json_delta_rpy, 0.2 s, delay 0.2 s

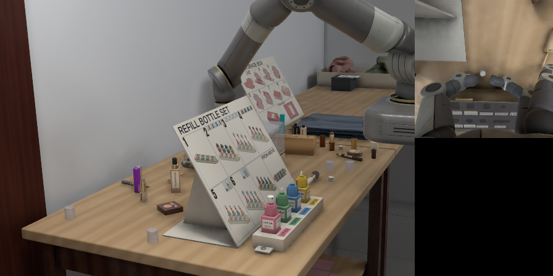R 577 100 34, 2 0 -100, 100 -1 2, 21, tips 0 -23 158, 30 123 159, 0 21 160, -30 124 157. Base. Camera -167 1629 543, 45 -86 -24, -89 -46 -3

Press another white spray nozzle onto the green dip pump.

{"arm": {"position": {"x": 0.0, "y": -0.1, "z": -5.1}, "grip": 0.11, "thumb": {"thumb_x": 0.0, "thumb_y": -0.8, "thumb_z": 0.7}, "index": {"index_x": 0.0, "index_y": 1.1, "index_z": -1.2}, "middle": {"middle_x": 0.0, "middle_y": 0.1, "middle_z": 0.6}, "ring": {"ring_x": 0.0, "ring_y": 0.1, "ring_z": 0.8}}}
